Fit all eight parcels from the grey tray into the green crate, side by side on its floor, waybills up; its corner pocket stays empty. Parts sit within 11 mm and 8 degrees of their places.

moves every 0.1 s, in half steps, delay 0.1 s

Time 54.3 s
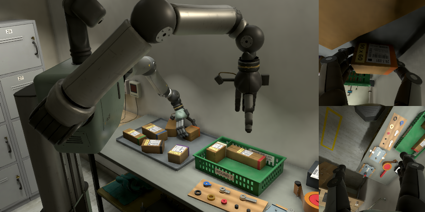C522 R559597462499600499519501598126t500425645i523574647m500574647r477574647e495517420 L531705656535586464570500571086t500557645i523453647m500453646r477453646e477593623

Lt500482500i500508499m500509500r500509500
Lt500484500i500508500
Lt500484500i500509500m500511500r500510500
L501492496502502501500
L501486496505504504500
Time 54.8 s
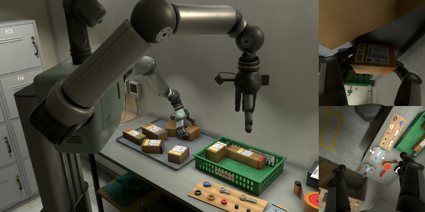C522 R559597462499600499519501598126t500425645i523574647m500574647r477574647e495517420 L531705655535587464571500571082t500554645i523454647m500454646r477454647e477593623

L501482498509506505500e506460506
L501482498508506507500e500460506
L501484498512508508500
L499484496515512512500
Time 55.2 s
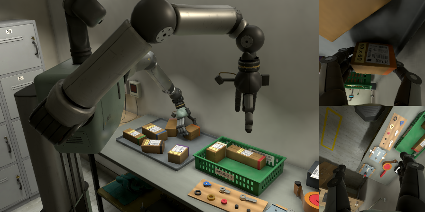C522 R559597462499600499519501598126t500425645i523574647m500574647r477574647e495517420 L532703656530590468574500568082t500554644i523454647m500454646r477454647e477586624

L500482494516514514500
L500484494518516515500
L502484494524520517500
L503482492533524520500
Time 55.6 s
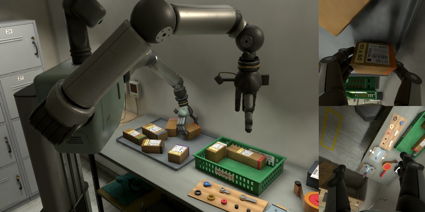C522 R559597462499600499519501598126t500425645i523574647m500574647r477574647e494517420 L531701655517596477581500559082t500554644i523454647m500454646r477454647e477581625

L503482491539528522500e522494493
L501484492543530523500e520500490
L498490493543532522500e520502490
L501492492545532518500e518508491
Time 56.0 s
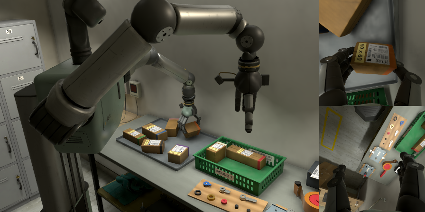C522 R559597462499600499519501598126t500425645i523574647m500574647r477574647e494517420 L532699654498600504592500540082t500554644i523454647m500454646r477454647e479579624

L501496492546530514500
L499498491545530510500
L499500491546530508500
L496502492547530506500
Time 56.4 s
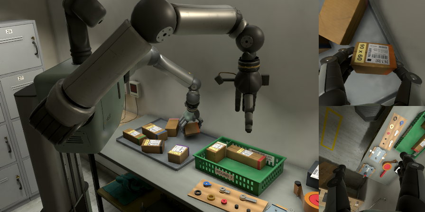C522 R559597462499600499519501598126t500425645i523574647m500574647r477574647e495517420 L532698654494592538599500517082t500554644i523454647m500454646r477454647e482580623

L496506492548530502500e529522485
L494510494549530500500
L496512494546528497500
L496514494546530495500e534542476
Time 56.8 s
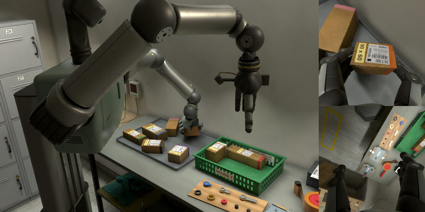C522 R559597462499600499519501598126t500425645i523574647m500574647r477574647e494517420 L532700653504573568600500494082t500554644i523454647m500454646r477454647e487584621

L494514494542526494500e532546475
L493516495532520492500e528544474
L497512497521514495500
L496508499
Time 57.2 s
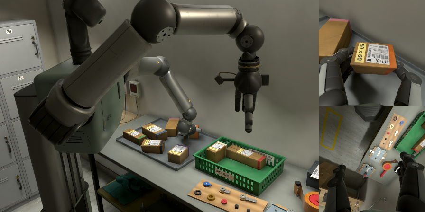C522 R559597462499600499519501598126t500425645i523574647m500574647r477574647e495517420 L532703653521552583597500476082t500553644i523454647m500454646r477454647e493592616

hold
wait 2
L499496497
L499498497t500489501i500506500m500507500r500506500
L501500498t500497500i500502500m500502500r500502500
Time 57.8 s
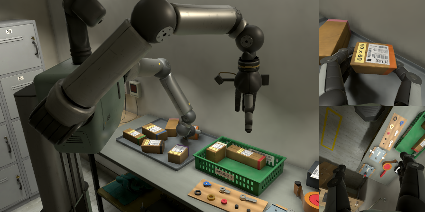C522 R559597462499600499519501598126t500425645i523574647m500574647r477574647e495517420 L532704653522550584597500475082t500554644i523454647m500454646r477454647e495594614

L501500498t500501500i500499500m500499500r500499500
hold
L499492497i500499500m500499500r500499500
L498474499t500501500i500499500
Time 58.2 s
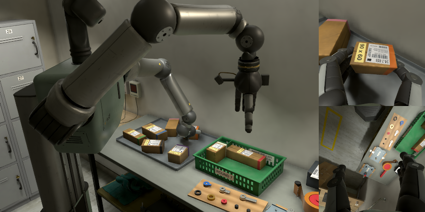C522 R559597461499600499519501598126t500425645i523574647m500574647r477574647e495517420 L532705653522550584597500475086t500556644i523453647m500452646r477452647e495595614

L498450499t500503500i500497500m500497500r500497500
L496416499t500506500i500491500m500491500r500492500
L496398499496496494500t500508500i500489500m500489500r500489500
L498422499485484478500t500508500i500488500m500488500r500488500
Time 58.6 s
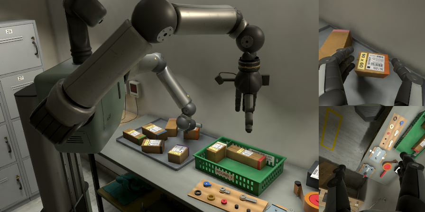C522 R560597462499600499519501598126t500425645i523574647m500574647r477574647e495517420 L533692653522551583597499475095t500559644i523447647m500447647r477447647e489588619

L497458501475472464500i500491500m500491500r500491500
L499480502470466458500m500495500
L501488503468464457500
L502490501468462459500
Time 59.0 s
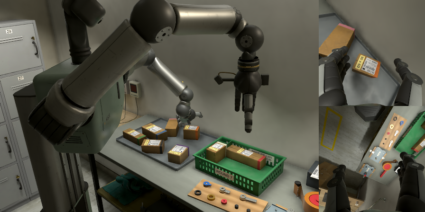C522 R559597462499600499519501598126t500425645i523574647m500574647r477574647e495517420 L532684653520561577596471498111t500565644i523437647m500437647r477437647e477581625

L500490500469462462500
L498490499470460464500t500500501
L497492501470458464500
L499494502471456467500
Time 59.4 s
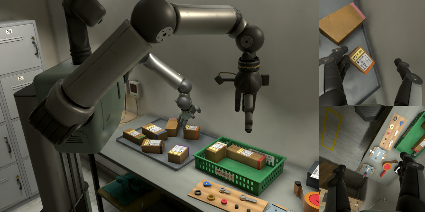C522 R559597462499600499519501598126t500425645i523574647m500574647r477574647e495517420 L533682653517572567578449535112t500566645i523436647m500437647r477436647e469577627

L499494502471456469500
L501494503473454469500
L499494502472452471500
L497496501471450473500e489502500
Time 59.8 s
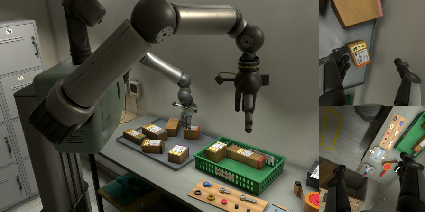C522 R559597462499600499519501598126t500425645i523574647m500574647r477574647e495517420 L533682654514581556547444569111t500566645i523436647m500437647r477436647e465576628

L497496501473450476500
L499496502474450478500
L500498500474448478500
L499498502475446481500
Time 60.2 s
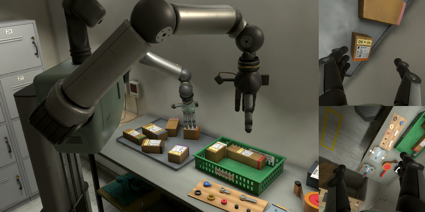C522 R559597462499600499519501598126t500425645i523574647m500574647r477574647e495517420 L533682654511589543506456590111t500566645i523436647m500437647r477436647e463576628

L499498502476446483500
L500500500476444485500
L499500502475444487500
L499500502477444488500
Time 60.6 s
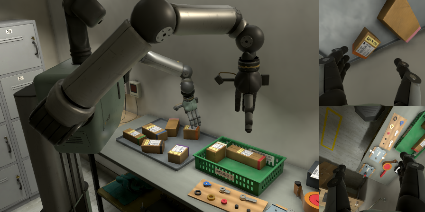C522 R559597462499600499519501598126t500425645i523574647m500574647r477574647e495517420 L533683654507595530463475589111t500566645i523436647m500437647r477436647e464576628

L499500502478444490500
L499502502477442492500
L497504501479442495500
L497506501479442499500
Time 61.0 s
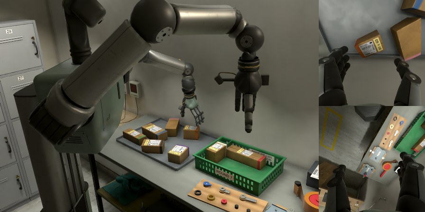C522 R559597462499600499519501598126t500425645i523574647m500574647r477574647e495517420 L534684655504599516427492568111t500566645i523436647m500437647r477436647e467576628

L499508502479442499500
L499516502481446500500
L497524501484456503500
L498526499491474501500
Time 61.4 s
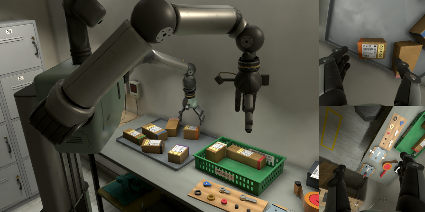C522 R559597462499600499519501598126t500425645i523574647m500574647r477574647e495517420 L534687655501600502405500533111t500566645i523436647m500437647r477436647e473578626

L497524497
L494514498
hold
hold
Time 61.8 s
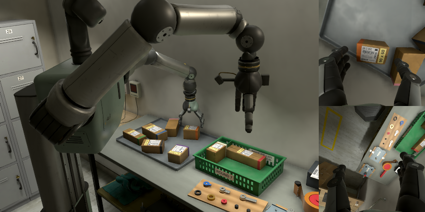C522 R559597462499600499519501598126t500425645i523574647m500574647r477574647e494517420 L534692655500600500403500525111t500566645i523436647m500437647r477436647e477579625

L499496497
L499500496500502500500t500498500i500501500m500502500r500501500
L498508493500506500500t500495500i500504500m500505500r500504500
L495518490502508501500
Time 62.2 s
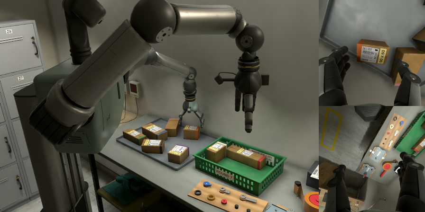C522 R559597462499600499519501598126t500425645i523574647m500574647r477574647e494517420 L534692655500600500404500526110t500565645i523437647m500438647r477437647e477579625

L496524492502506501500i500504500m500505500r500504500
L498526495t500498500i500504500m500505500r500504500
L496520499t500498500i500504500m500505500r500504500
L496510499i500504500m500505500r500504500
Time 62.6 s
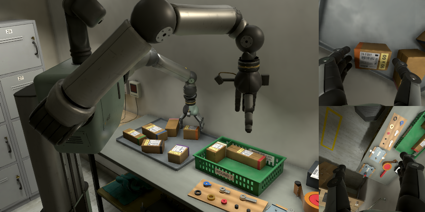C522 R559597462499600499519501598126t500425645i523574647m500574647r477574647e495517420 L534698654500600500405500530099t500561645i523442647m500444647r477442647e480581624

Lt500497500i500504500m500505500r500505500
Lt500497500i500504500m500505500r500505500
L499496497t500496500i500504500m500505500r500505500
Li500504500m500505500r500505500
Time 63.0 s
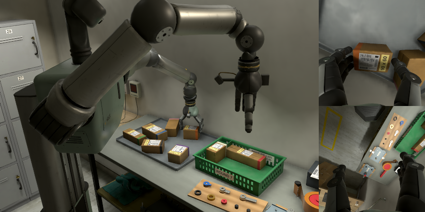C522 R559597462499600499519501598126t500425645i523574647m500574647r477574647e494517420 L533699654500600500405500530091t500558645i523446647m500449647r477447647e480582624

Lt500496500i500505500m500505500r500505500
Lt500496500i500505500m500505500r500505500
Lt500500499i500505500m500499500r500505500
Li500505500m500499500r500501500
Li500505500r500499500
Lt500495500i500500499m500501500r500501500
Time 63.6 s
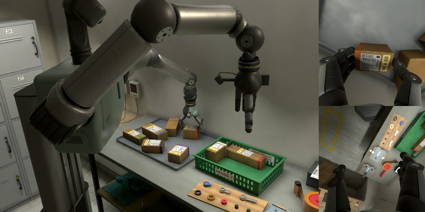C522 R559597462499600499519501598126t500425645i523574647m500574647r477574647e494517420 L534699654500600500405500530088t500557645i523453647m500452647r477452647e480582624

Lt500489501i500502500m500504500r500504500
Lt500484501i500504500m500507500r500507500
L497492497t500483500i500508500m500508500r500508500
L499478497500502500500t500485500r500509500
L501458492500506500500t500485500i500510500m500509500r500510500
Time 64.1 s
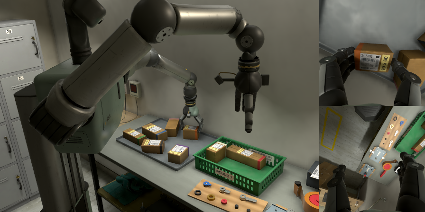C522 R559597462499600499519501598126t500425645i523574647m500574647r477574647e494517420 L534699654500600500405500530083t500553645i523453646m500452647r477452647e480581624

L506432477500516500500
L514412460500528500500
L522414444500540500500
L526428433500550500500
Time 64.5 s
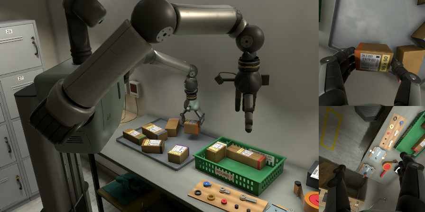C522 R559597462499600499519501598126t500425645i523574647m500574647r477574647e494517420 L536686650500600500409500541082t500553645i523454647m500453647r477453647e474578626

L530446428500556500500
L532458427500556500500
L533466423500556500500
L532470422499558502500
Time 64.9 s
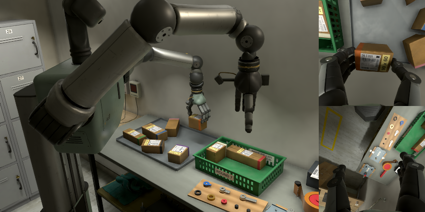C522 R559597461499600499519501598126t500425645i523574647m500574647r477574647e495517420 L542674635500600500432500574082t500553645i523454647m500454647r477454647e474576626

L529476423499558502500
L532480422500558500500
L530486421500558500500
L530490421500558500500
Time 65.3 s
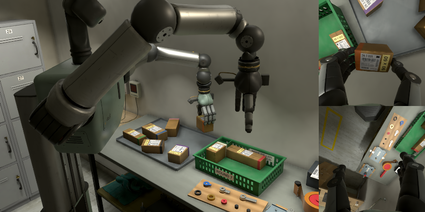C522 R559597462499600499519501598126t500425645i523574647m500574647r477574647e494517420 L550669619500600500470500595082t500553645i523454647m500454647r477454647e480576624

L531494424500556500500e550496479
L531498424498556499500e550492477
L533500425498558499500e554498472
L529504423500558500500
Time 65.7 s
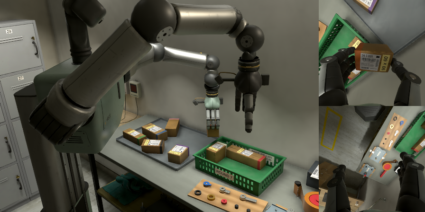C522 R559597462499600499519501598126t500425645i523574647m500574647r477574647e494517420 L557668602500600500514500599082t500553645i523454647m500454647r477454647e490575620

L530510421501558498500
L528518427501556498500
L525528435500550500500
L522534444500540500500
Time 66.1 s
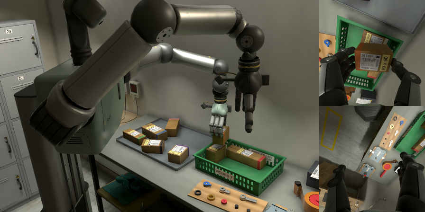C522 R559597461499600499519501598126t500425645i523574647m500574647r477574647e494517421 L565671586500600500554500584082t500553645i523454647m500454647r477454647e501576613

L512530466498524499500
L503520486499510497500
L499508496501504498500
hold
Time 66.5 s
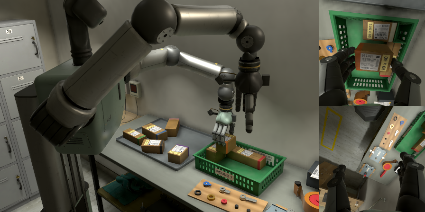C522 R560597461499600499519501598126t500425645i523574647m500574647r477574647e494517421 L568678578500600500570500571082t500553645i523454647m500454647r477454647e507579608

L496496499
hold
hold
hold
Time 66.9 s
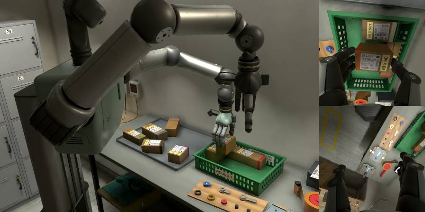C522 R559597462499600499519501598126t500425645i523574647m500574647r477574647e494517421 L568679578500600500571500570082t500553645i523454647m500454647r477454647e507579608

hold
hold
L497504501502498501500
L497512501503498503500
L497528501
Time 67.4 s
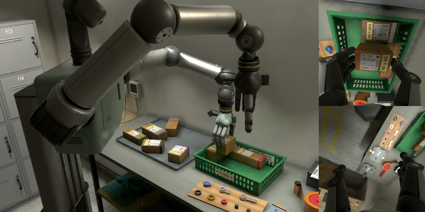C522 R559597462499600499519501598126t500425645i523574647m500574647r477574647e494517421 L568680579499600501571500571082t500553645i523454647m500454647r477454647e508579608

L498542499
L498554499
L498558499
L496546505
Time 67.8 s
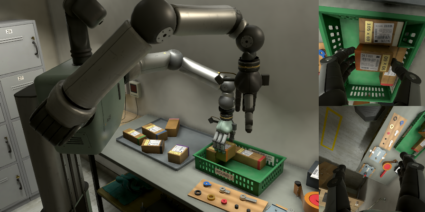C522 R559597462499600499519501598126t500425645i523574647m500574647r477574647e494517421 L568690579498600502571500571082t500553645i523454647m500454647r477454647e510583605

L494530511
L495512513
L497502509
L496498505
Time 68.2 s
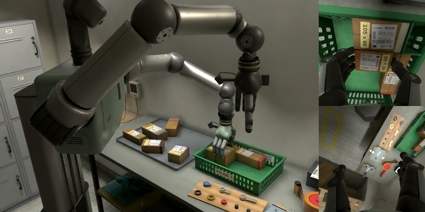C522 R559597462499600499519501598126t500425645i523574647m500574647r477574647e494517421 L568696581498600501571500571082t500553645i523454647m500454647r477454647e510586604

hold
hold
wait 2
L497500501t500488500i500506500m500506500r500506500
Lt500496500i500502500m500502500r500502500
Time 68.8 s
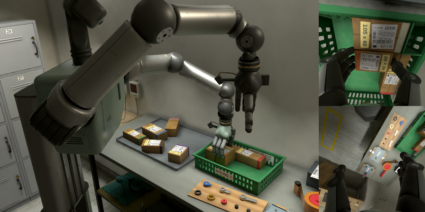C522 R559597462499600499519501598126t500425645i523574647m500574647r477574647e494517421 L568697582498600501571500571082t500553645i523454647m500454647r477454647e510586604

L498500499t500501500i500499500m500499500r500499500
L498498499
L498496499t500501500i500499500m500499500r500499500
L498492499i500499500m500499500
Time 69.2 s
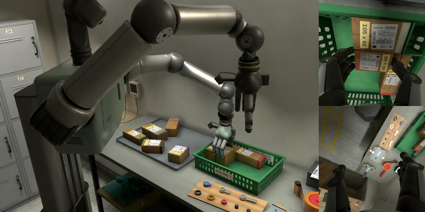C522 R559597462499600499519501598126t500425645i523574647m500574647r477574647e494517421 L568697582498600501571500571085t500555645i523452647m500452647r477452647e510587604

L498480499t500502500i500497500m500497500r500497500
L494464500t500505500i500492500m500492500r500493500e499480504
L471442509500508500500t500508500i500490500m500490500r500489500
L441428524500516500500t500510500i500489500m500489500r500488500
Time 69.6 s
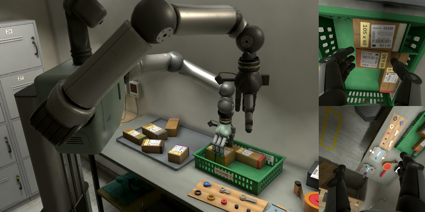C522 R559597462499600499519501598126t500425645i523574647m500574647r477574647e494517420 L568694582498600502570500571091t500557645i523449647m500449647r477449647e510585605

L412436539500524500500t500509500i500489500m500489500r500489500
L395456546498530499500t500508501i500489500m500489500r500489500
L387472551498534499500t500511500m500492500r500492500
L387482551500534500500t500507500i500491500m500493500r500493500
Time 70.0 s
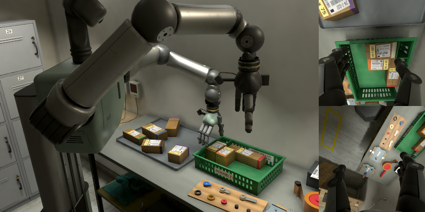C522 R559597462499600499518501598126t500425645i523574647m500574647r477574647e495516420 L551681590499600501582500558115t500567645i523435647m500435647r477434647e492578618

L382490552499536502500t500505500m500494500r500495500
L385498551499534502500t500502500e386494528
L384502553500534500500e381496520
L384506553500536500500e377492512
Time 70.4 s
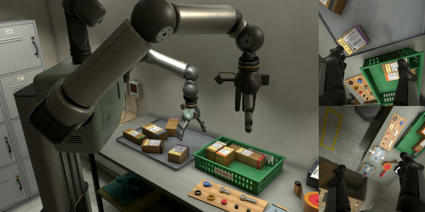C522 R559597462499600499519501598126t500425645i523574647m500574647r477574647e495517420 L526679601499600501594500535126t500575645i523426647m500426647r477426647e467576628

L384510553500536500500e385486502
L385516551500534500500e392482494
L387524551500534500500e398480488
L392530549500532500500e409478483
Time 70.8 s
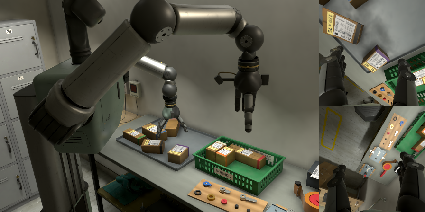C522 R559597462499600499519501598126t500425645i523574647m500574647r477574647e495517421 L501682613500600501600500509126t500576645i523426647m500426647r477426647e440573628

L401540546500530500500e432486482
L417546539500526500500e456494487
L445540525500516500500
L475530510501508498500
